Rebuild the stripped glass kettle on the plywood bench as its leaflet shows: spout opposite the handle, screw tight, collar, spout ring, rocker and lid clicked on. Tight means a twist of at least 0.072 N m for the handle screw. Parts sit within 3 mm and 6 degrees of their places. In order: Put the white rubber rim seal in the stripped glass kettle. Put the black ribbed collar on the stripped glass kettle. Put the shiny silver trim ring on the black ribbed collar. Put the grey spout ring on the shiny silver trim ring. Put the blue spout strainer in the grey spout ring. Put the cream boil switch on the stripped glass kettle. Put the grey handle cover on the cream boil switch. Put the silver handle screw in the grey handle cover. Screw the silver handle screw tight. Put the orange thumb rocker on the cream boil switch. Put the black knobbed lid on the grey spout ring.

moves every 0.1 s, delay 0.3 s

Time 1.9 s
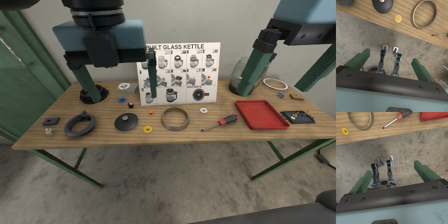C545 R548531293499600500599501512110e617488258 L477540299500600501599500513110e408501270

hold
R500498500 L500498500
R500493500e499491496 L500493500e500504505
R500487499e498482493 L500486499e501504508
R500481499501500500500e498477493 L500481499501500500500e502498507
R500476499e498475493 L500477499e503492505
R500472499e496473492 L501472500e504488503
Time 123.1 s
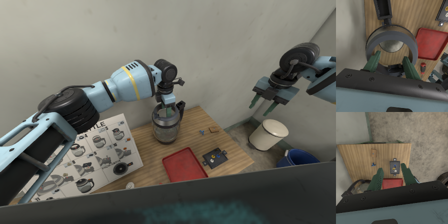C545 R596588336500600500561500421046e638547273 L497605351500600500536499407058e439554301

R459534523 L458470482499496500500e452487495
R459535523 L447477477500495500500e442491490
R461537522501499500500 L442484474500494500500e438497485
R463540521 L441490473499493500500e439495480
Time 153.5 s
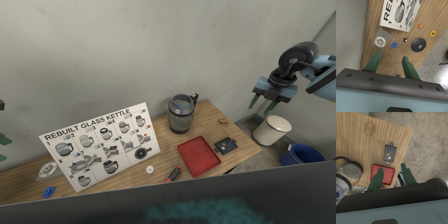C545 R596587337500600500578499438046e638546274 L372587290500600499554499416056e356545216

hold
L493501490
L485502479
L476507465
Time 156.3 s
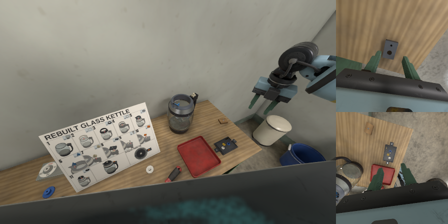C545 R596587337500600500578499438046e638546274 L314650205500600500554500416056e369552173

L500511504500501500500
L500521506
L500523505499501500500
L500518502
L500509501
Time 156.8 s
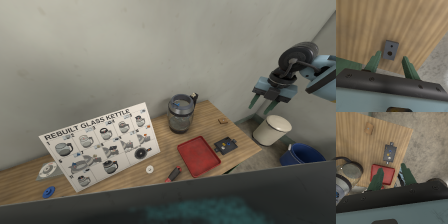C545 R596587337500600500578500438046e637546274 L314652206500600500554500416056e368552174

hold
L500500500
L500500500500500500460
L500500500500500500460
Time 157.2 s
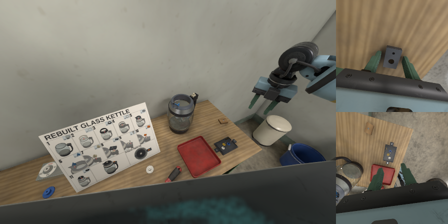C545 R596587337500600500578500438046e637546274 L314660207500600499553499415056e366556178

L500500500500500500460
L500500500500500500460
hold
hold
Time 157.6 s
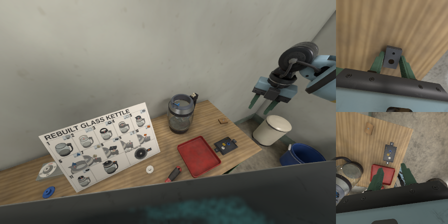C545 R596587337500600500578500438046e637546274 L314660207500600499553500415036e366556178

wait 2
L502485501
L504467503
L511454507
L519448515500499499500e513475479
L527449522e514478480
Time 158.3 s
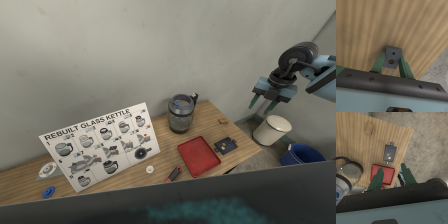C545 R596587337500600500578499438046e638546274 L315653208500600500553500415035e368552175

L533454527500499500500
L538461531500499500500
L542465533500498499500
L544469535
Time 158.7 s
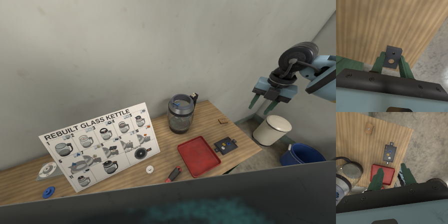C545 R596587337500600500578499438046e637546274 L323634215500600500554500416035e372544169

L545473536500498499500e499495502
L546476538e495500506
L547477539501498499500e491501511
L548479538e488501517
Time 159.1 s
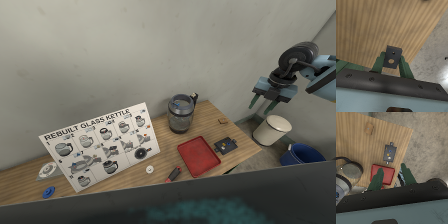C545 R596587337500600500578499438046e637546274 L343618231500600500556500417035e374537166

L548481538500498500500e484503523
L548484539e480506531
L547484540500498499500e478508538
L548485539500498499500e477510544
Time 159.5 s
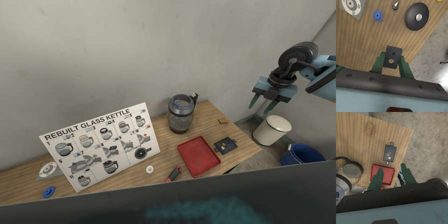C545 R596588337500600499578499438046e637546274 L363609248499600500558500419035e369537173

L548486539500498500500e478512553
L548486540501498500500
L548488540500498499500
L548488540500498499500
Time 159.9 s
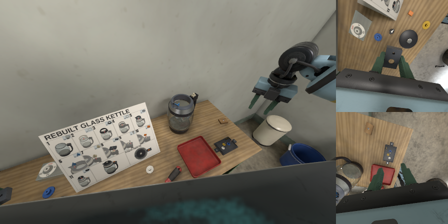C545 R596587337500600500578500438046e637546274 L384602265499600500560500420035e360542192

L549489539500498499500
L549489539501498500500
L549489540501498500500e513506575
L549490540e520502572
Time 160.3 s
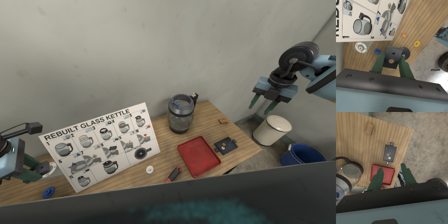C545 R596587337500600500578499438046e638546274 L404596282500600500562500422035e355547223

L549490540500498500500
L549491540
L549492540500498499500
L549492540
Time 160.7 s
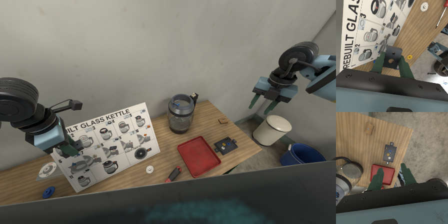C545 R596587337500600500578499438046e637546274 L422592297500600500564500423035e360549247

L549492539501499500500
L549493539501499500500e545493543
L549494540501499500500e547492538
L548494540501499499500e550493533
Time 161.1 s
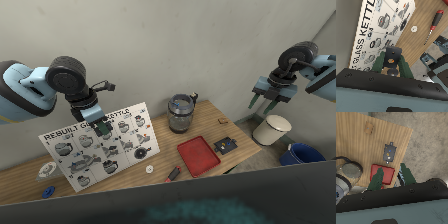C545 R596587337500600500578499438046e637546274 L443589314500600499566500425035e376549273

L548495540501499499500e552493528
L545497537
L540499533
L529501525501500500500
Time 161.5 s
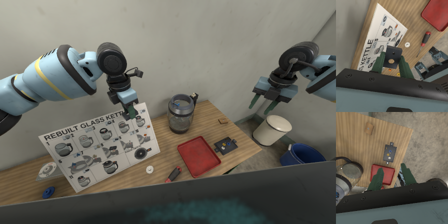C545 R596587337500600500578500438046e637546274 L464586331500600500568500426035e397546291

L518503517
L507503509
L501501503
hold
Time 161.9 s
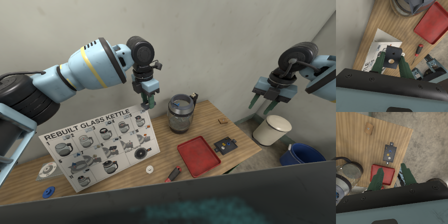C545 R596587337500600500578499438046e637546274 L479586344500600500568500427035e417544299

L500500500
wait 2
B501499500
B502495500
B504491500
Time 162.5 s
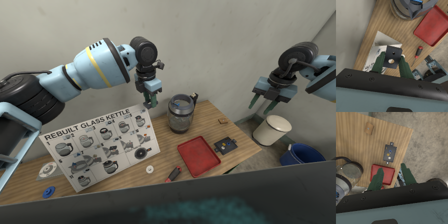C545 R596587337500600500578500438046e637546274 L480586346500600501568501427035e420544300

B507486500
B510482500
B512477500
B513474499
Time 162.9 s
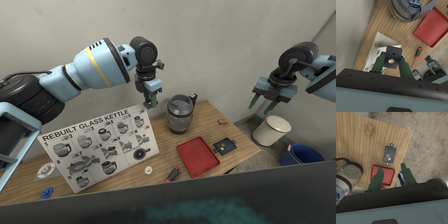C545 R597587337500600500578499438046e637546274 L481586346500600501568501427035e420544300

B515471499
B516468499
B517465500
B518464500
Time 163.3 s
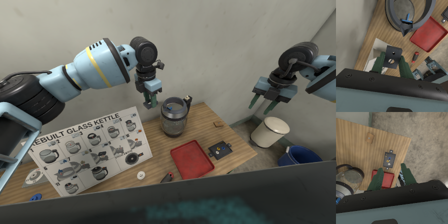C545 R596587337500600500578499438046e636546273 L480586346500600501568501427035e419544299

B519463500
B519462499
B519462499
B519463499
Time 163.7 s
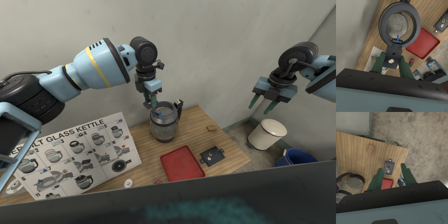C545 R596587337500600500578500438046e635546273 L480586346500600501568501427035e418544299

B518464500
B517466500
B516469500
B514472499
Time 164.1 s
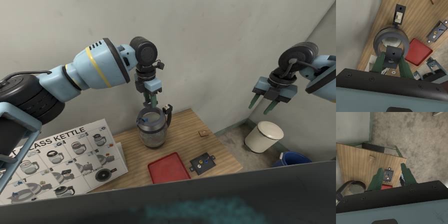C545 R596587337500600500578500438046e637546274 L480586346500600501568501427035e420544300

B512476500
B510480500
B509484500
B506488499
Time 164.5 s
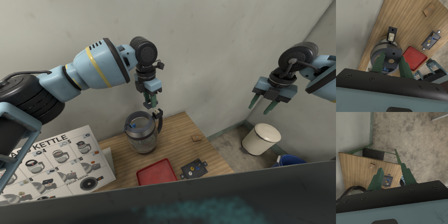C545 R596587337500600500578500438046e636546273 L480586345500600501568501427035e419544299

B504492500
hold
hold
hold
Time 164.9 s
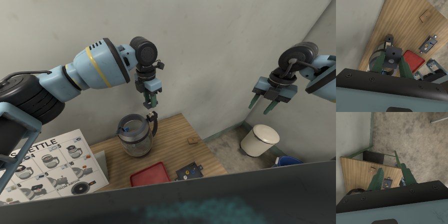C545 R596588337500600499578500438046e637546273 L480586345500600501568501427035e419544299

hold
hold
L501501501
L499508505
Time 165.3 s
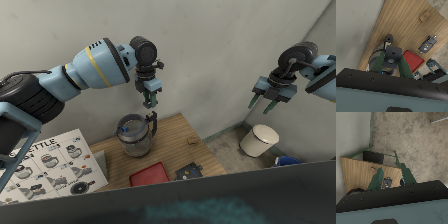C545 R596587337500600500578499438046e638546274 L480586346500600501568501427035e420544300

L498517509
L498527509
L499531507
L499526503
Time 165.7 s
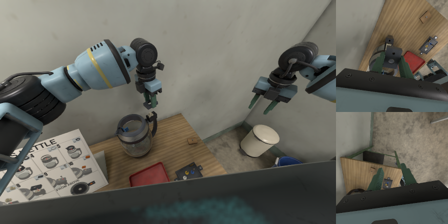C545 R596587337500600500578500438046e637546274 L480588347500600501568500427035e420545300

L499517501500500500500
L500509500
hold
L500500500
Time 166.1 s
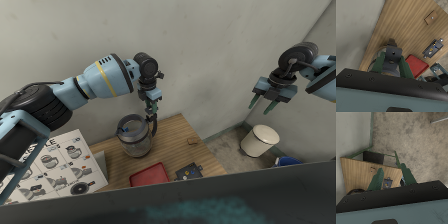C545 R596587337500600500578500438046e637546274 L480600349500600500568500427035e421552300

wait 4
L499499500
hold
hold
hold
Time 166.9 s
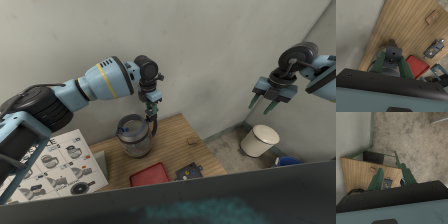C545 R596587337500600500578500438046e637546274 L480601349500600500568500427035e421552300

L500501500500499500500
L498503501
L497505501
L498506500
L500506500
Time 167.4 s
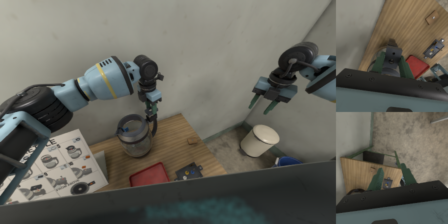C545 R596587337500600500578500438046e637546274 L479601349500600500568500427035e421552300

L501506500
L501506500
L500506499
L500506500
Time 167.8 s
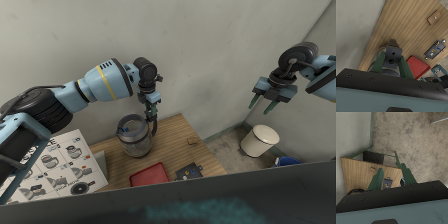C545 R596587337500600500578500438046e637546274 L479603350500600500569500427035e421553300

L500505500
L500505500
L500505500
L500504500
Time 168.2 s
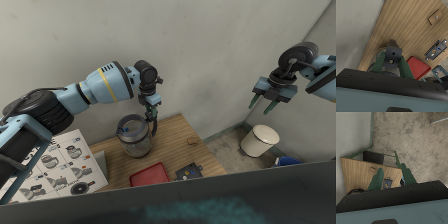C545 R596587337500600500578500438046e637546274 L479606350500600500569500427035e421555299

L500504500
L500504500
L500500500
hold
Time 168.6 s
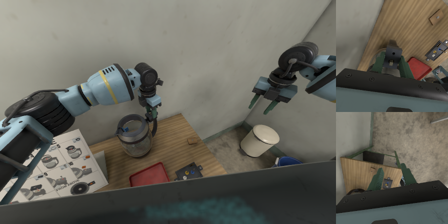C545 R596587337500600500578500438046e637546274 L479608350500600500568500427035e421556299

hold
hold
hold
hold
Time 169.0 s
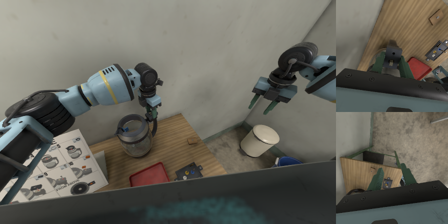C545 R596587337500600500578499438046e637546274 L479608349500600500568500427035e421556299

L500500500500500500512
hold
hold
hold
R498501500 L499498500
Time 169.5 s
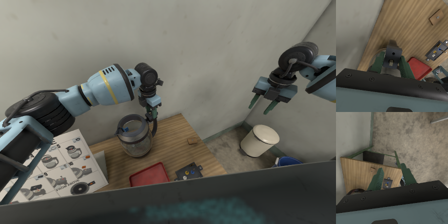C545 R596587337500600500578500438046e637546274 L479608350500600500568500427045e421556299

R487505501500499500500 L498486499
R473512502500497500500 L495472498500499500500
R459521503500495500500 L483465492500496500500
R450530503500493500500 L469466484499493500500
R446534503500491500500 L456472478500490500500
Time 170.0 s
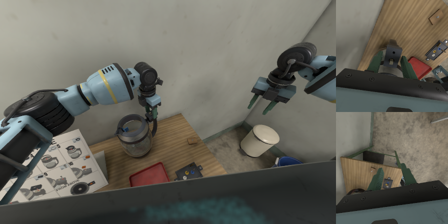C545 R594588337500600500578500438046e637546275 L478605349500600500569500427047e420555299

R446536503500490501500 L450479473500488500500e449491479
R448538503500489501500 L446485471499487500500e447493474
R450540503501488501500 L445488470499486500500
R452543503501488501500e469518525 L444492470499484500500
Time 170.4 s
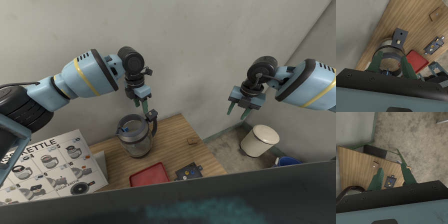C545 R575600338501600499584499446046e629551286 L467591343500600501575500434047e407550296

R455546503500489500500 L444494470499483500500
R461550503500489500500 L444496469499483500500
R467554502500490501500 L444498470499482501500
R476552501501493501500 L445497470499482501500
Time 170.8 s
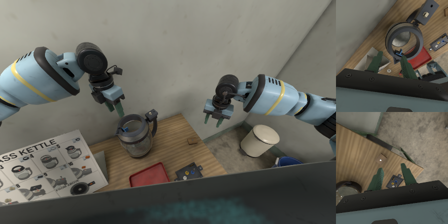C545 R550620340500600500593500463046e613561300 L441586329500600501589500454047e381548278

R485549501501495501500 L445498470499482500500
R493539500 L445499470500483500500
R498526500 L445500470500484500500
R500513500 L445500470499484500500
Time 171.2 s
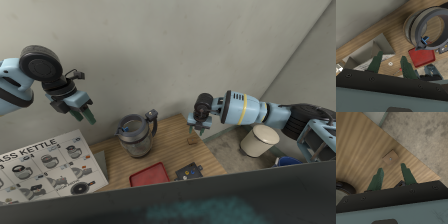C545 R538639341500600499597500474046e604570304 L420585317500600500597500475047e369548263

L445501470499485501500
L445502470500487501500
L445503470500488500500
L449503472499490500500
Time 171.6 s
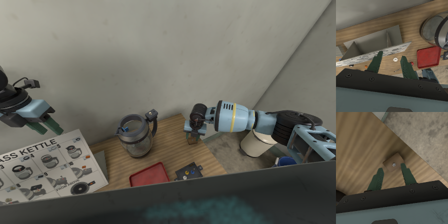C545 R537652341500600500597500476046e600576303 L397585304501600500600499500047e358547240

L455503476499493501500
L467504483500496501500
L479505489
L490504494
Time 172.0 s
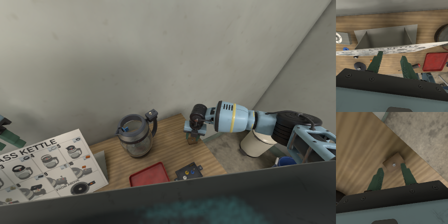C545 R537652341500600500597500476046e600576303 L371586290501600500598499519047e355545215

L496501498
hold
hold
hold
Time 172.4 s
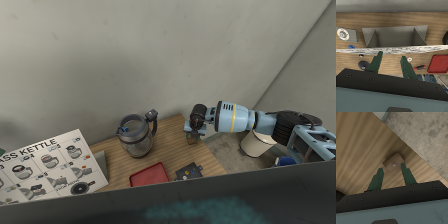C545 R537652341500600500597500476046e600576303 L363587286500600500598500522047e356544210

hold
L501500500
L502500501
hold
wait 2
